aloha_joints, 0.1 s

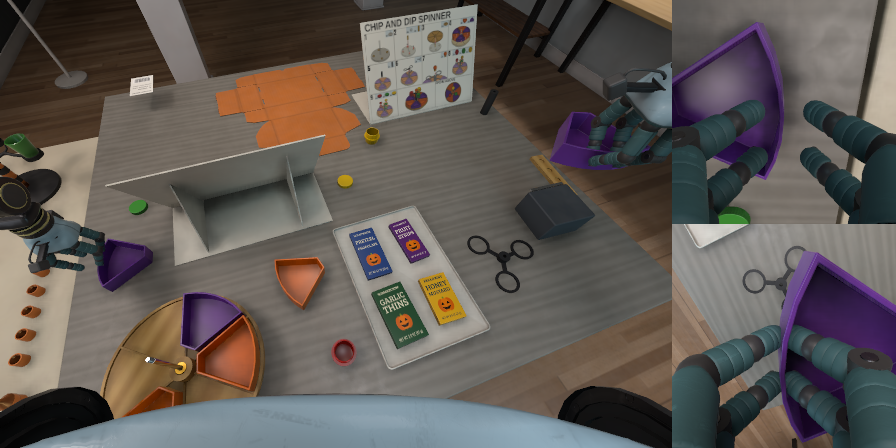R joints 91 75 -72 95 91 -108 23, 450 -423 346, 0 -1 -100, 100 -5 0, 0, tips 19 -7 129, 19 6 130, -19 6 131, -19 -7 131. L joints 63 76 -90 67 95 -63 -83, 417 574 64, 0 0 -100, -31 95 0, 24, tips 19 20 131, 19 -20 131, -19 -20 131, -19 20 131. Torso joints 742. Base. Head 0 57. Camera 123 0 659, 54 0 -84, 0 -100 0
[1.103, 1.335, -1.574, 1.166, 1.659, -1.102, -1.440, 0.22, 0.019, 0.020, 0.131, 0.019, -0.020, 0.131, -0.019, -0.020, 0.131, -0.019, 0.020, 0.131, 1.588, 1.308, -1.264, 1.651, 1.596, -1.893, 0.394, 0.00, 0.019, -0.007, 0.129, 0.019, 0.006, 0.130, -0.019, 0.006, 0.131, -0.019, -0.007, 0.131, 0.742, 0.000, 0.000, 0.000, -0.001, 0.994]

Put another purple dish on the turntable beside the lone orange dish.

[1.071, 1.302, -1.584, 1.135, 1.669, -1.071, -1.433, 0.22, 0.019, 0.020, 0.131, 0.019, -0.020, 0.131, -0.019, -0.020, 0.131, -0.019, 0.020, 0.131, 1.588, 1.308, -1.263, 1.652, 1.596, -1.893, 0.394, 0.00, 0.019, 0.021, 0.110, 0.019, -0.033, 0.094, -0.019, -0.036, 0.093, -0.019, 0.035, 0.092, 0.742, 0.000, 0.000, 0.000, -0.003, 0.994]
